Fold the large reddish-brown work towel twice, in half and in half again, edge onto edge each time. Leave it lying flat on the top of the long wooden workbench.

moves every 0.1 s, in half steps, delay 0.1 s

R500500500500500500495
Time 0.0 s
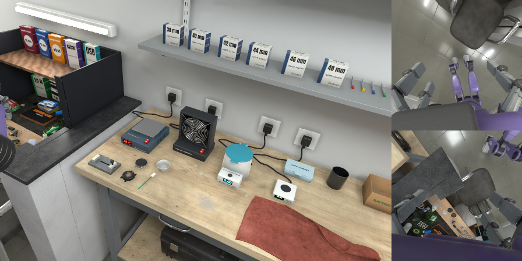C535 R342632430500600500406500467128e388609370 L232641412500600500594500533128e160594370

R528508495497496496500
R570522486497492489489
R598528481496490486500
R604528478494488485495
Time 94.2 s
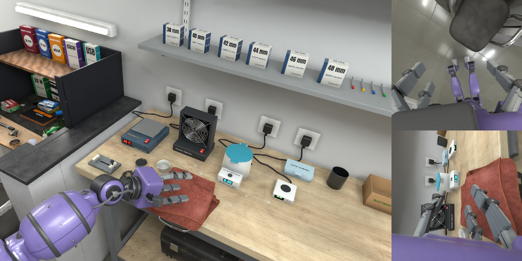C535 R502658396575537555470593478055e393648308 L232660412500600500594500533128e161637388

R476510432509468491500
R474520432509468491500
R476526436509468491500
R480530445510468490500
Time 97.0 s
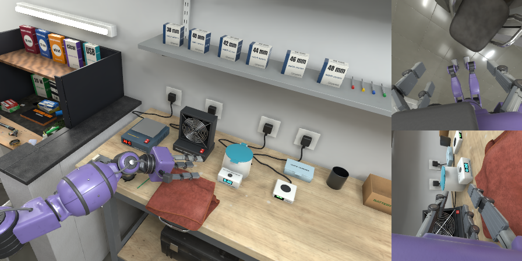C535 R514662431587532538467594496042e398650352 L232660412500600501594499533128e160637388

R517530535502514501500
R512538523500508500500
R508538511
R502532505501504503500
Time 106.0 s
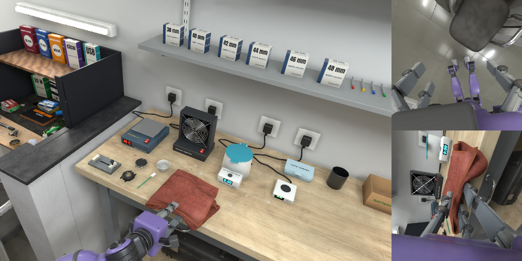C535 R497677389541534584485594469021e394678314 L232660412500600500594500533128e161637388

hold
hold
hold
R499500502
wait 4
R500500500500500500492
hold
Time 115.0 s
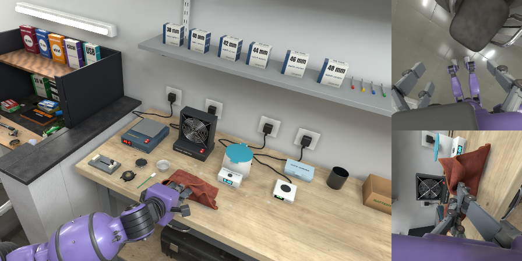C535 R504665404541540582482592464000e399659334 L232660412500600500594499533128e161637388

R514524528497504501500
R511532522
R507526513
R503512504
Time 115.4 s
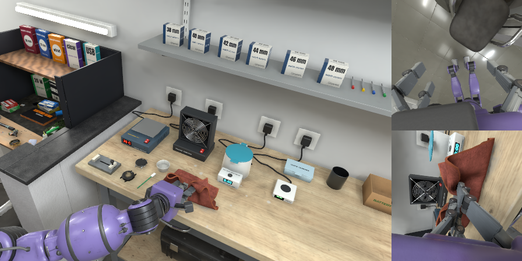C535 R506670409542541581481591464000e399659341 L232660412500600500594500533128e161637388

R500502500
hold
hold
hold
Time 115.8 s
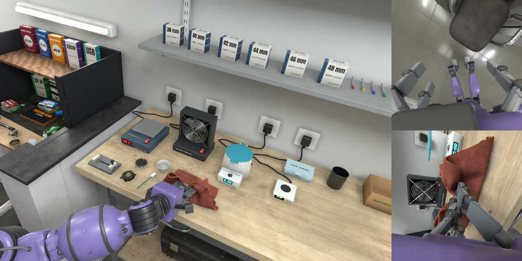C535 R506671409542541581481591464000e399660341 L232660412500600500594500533128e161637388

hold
hold
hold
hold
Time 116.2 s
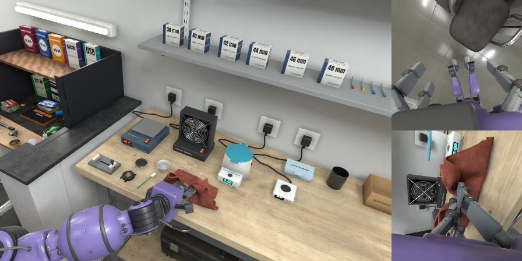C535 R506671409542541581481591464000e399660341 L232660412500600500594500533128e161637388

R504502509501504498500
R507504516503508499530
R507502513
R503494506500502500540
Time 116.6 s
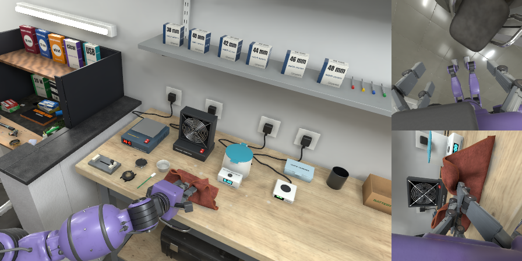C535 R508671411545540580480592465000e399661341 L232660412500600500594500533128e161637388

R503484504500500500540
R503480504500500500540
R507480516501506498527
R513482526504512497510
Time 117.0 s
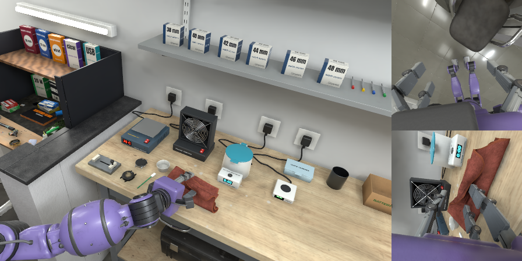C535 R509667413547539579480592466054e399658344 L232660412500600500594500533128e161637388

R513486530504512497500
R515490531504514497503
R516494532505516496500
R514496528505516496500
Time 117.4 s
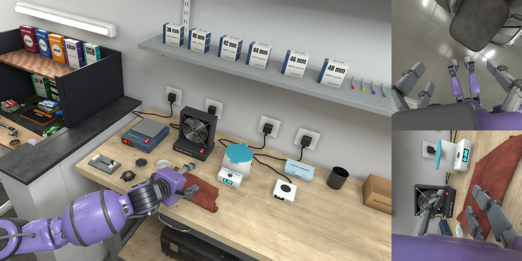C535 R512665420556536575479593471060e399659347 L232660412500600500594499533128e161637388

R509498517504510497500
hold
R500500500500502500500
hold
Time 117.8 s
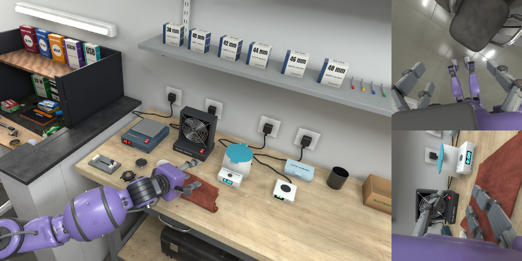C535 R513665422560534572478594474060e399660347 L232660412500600500594500533128e161637388

hold
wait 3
R501500498
hold
hold
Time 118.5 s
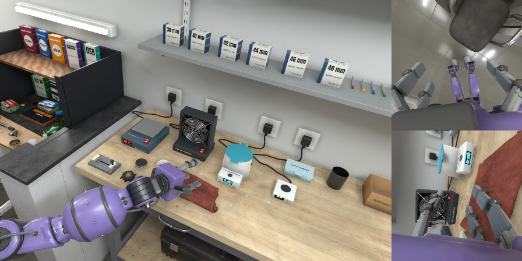C535 R513665422560534572478594473060e399660347 L232660412500600500594500533128e161637388

hold
R496482495499502502500
R493462492499506502503
R489450487496510503500e502462464
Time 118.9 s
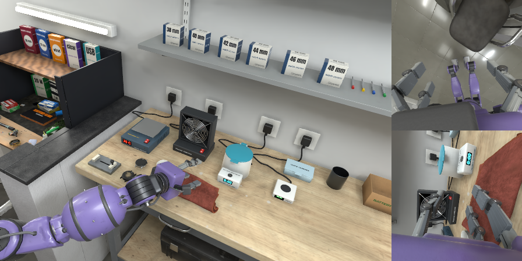C535 R512661421561535571477594474060e399658344 L232660412500600500594500533128e161637388

R485446482494512506506
R479442468490516510500
R475436459487520515503
R473434458486520517500
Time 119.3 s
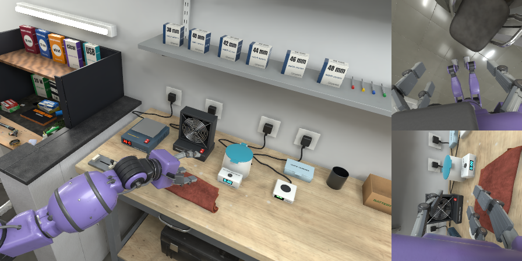C535 R508648414566545560466589470070e398644335 L232660412500600500594500533128e161637388

R478440462486520517506
R485450473486520517500e488444537
R491462488486518517500e487458564
R495482497491510511500e491474548
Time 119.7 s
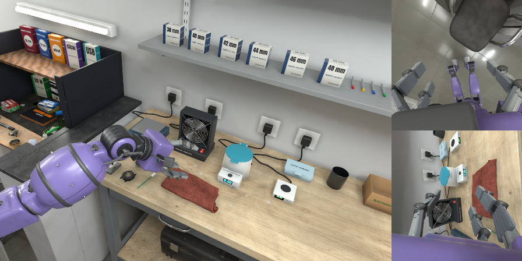C535 R504637408567558546452581467076e395633338 L232660412500600500594500533128e161637388

hold
hold
R502502501
hold
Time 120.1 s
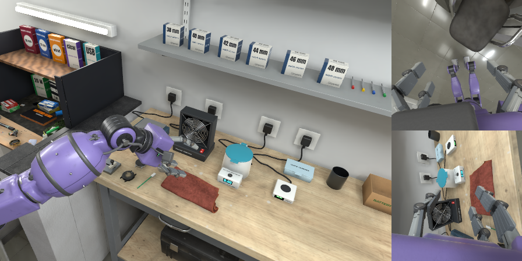C535 R504635408567561542448579467076e394629344 L232660412500600500594500533128e161637388

hold
R502524538e503522531
R503550573e506540563
R502560586e502536570
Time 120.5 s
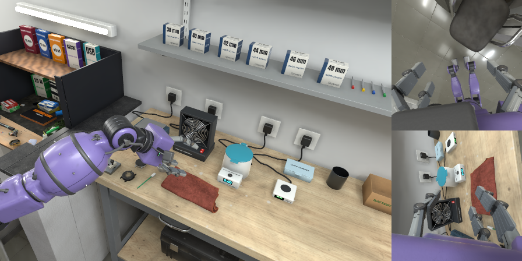C535 R504639413566561543449579467076e395631347 L231660411500600501594499533128e160637388

R503556573500502500500
R501550556
R502550542
R501550531
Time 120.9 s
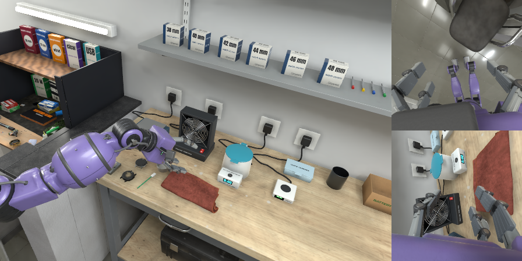C535 R505653429567561542448579467076e394639362 L232660412500600501594499533128e160637388

R502548517
R499542506
R499534502
R500530500
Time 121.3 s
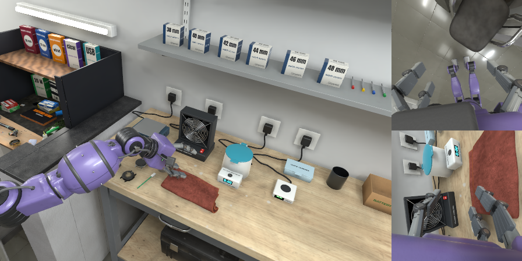C535 R505661431567561542448579467076e395644361 L232660412500600500594499533128e160637388

R497526501
R498522499
R501516498
R500508500
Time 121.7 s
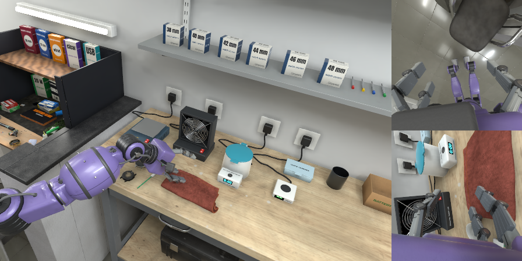C535 R505667432567561542448579467076e396648358 L232660412500600500594500533128e161637388

hold
hold
hold
R500484500
R500466500
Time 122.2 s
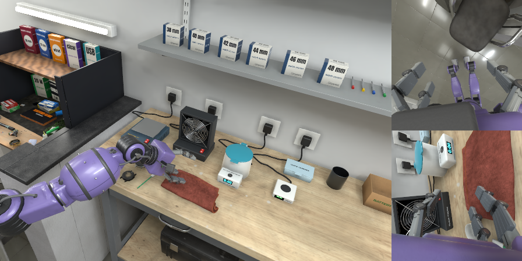C535 R505667431567561542448579467076e396648358 L232660412500600500594500533128e161637388

R500458500
R500456500500500500503
R500452496
R499450490500500500507
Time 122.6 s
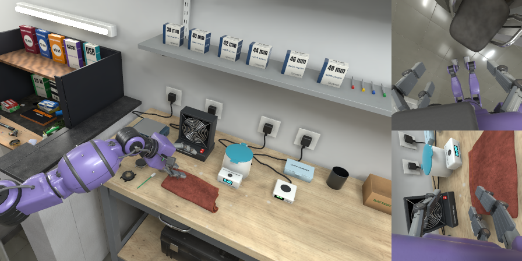C535 R505658431566562542448579467076e394641363 L232660412500600500594500533128e161637388

R497446477
R496442461499500497510
R495438447
R494438437500500500504
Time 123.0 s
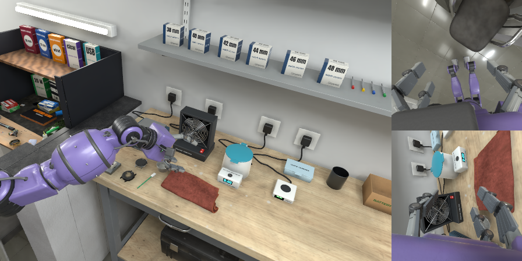C535 R504645425566562542448579466086e394635358 L232660412500600500594500533128e161637388

R492438433
R491442438
R496466461
R500490488
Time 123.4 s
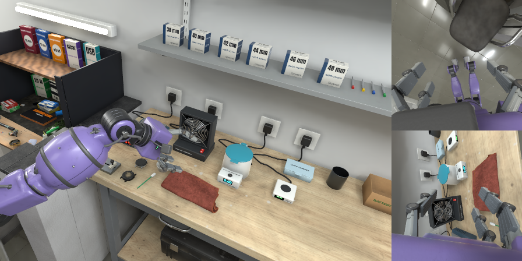C535 R502633412566562542448578466091e394631349 L232660412500600500594500533128e161637388

hold
hold
hold
hold
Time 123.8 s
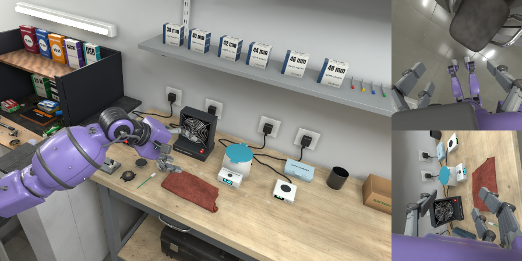C535 R502632410566562542448579466091e394630348 L232660412500600500594500533128e161637388

hold
hold
hold
hold
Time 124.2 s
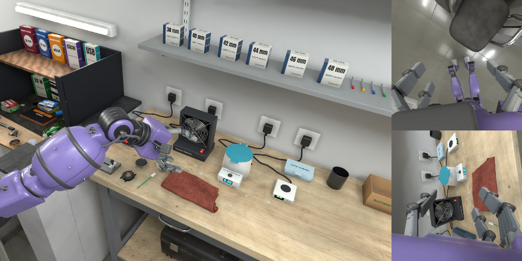C535 R502632410566562542448579466091e394630348 L232660412500600500594500533128e161637388

hold
hold
hold
hold
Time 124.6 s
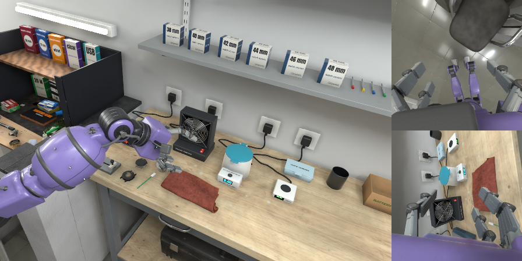C535 R502632410566562542448579466091e394630348 L232660412500600500594500533128e161637388

done
